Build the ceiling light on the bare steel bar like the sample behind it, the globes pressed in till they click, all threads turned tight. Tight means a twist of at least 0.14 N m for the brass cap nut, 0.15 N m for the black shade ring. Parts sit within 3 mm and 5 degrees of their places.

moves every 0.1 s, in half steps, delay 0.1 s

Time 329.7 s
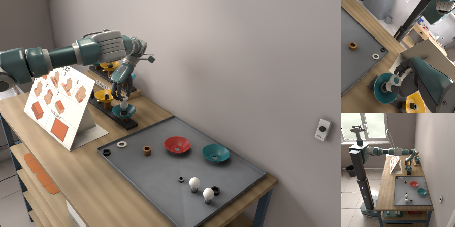C531 R456657549500600499433499426031t515519625i524564626m506566626r490543558l478542552e454585495

R443502565501556501500
R443504565501556499500
R445506563501554499500
R446508559501552499500
R451510553500548500500
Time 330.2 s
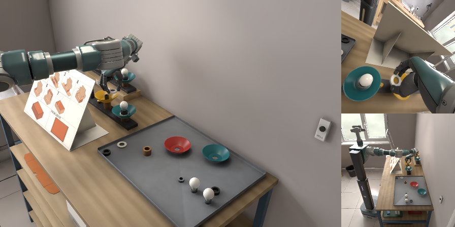C531 R441658567500600499406500467031t515519625i524564626m506566626r490543558l478542552e451593501

R462508539501534501500
R478506523503522500500
R489502509t500507499m501497499
Rt500506499r500499500l501499501
R499498496500500500500r500499501
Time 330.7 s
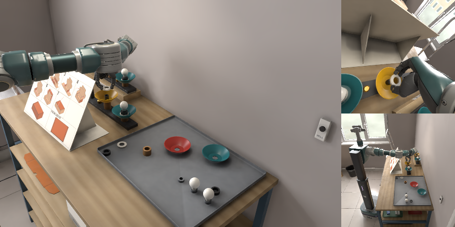C531 R433660577500600500400500494031t515519625i524564626m506566626r490543558l478542552e450596503

hold
Rt500507499l500500501
hold
hold
hold
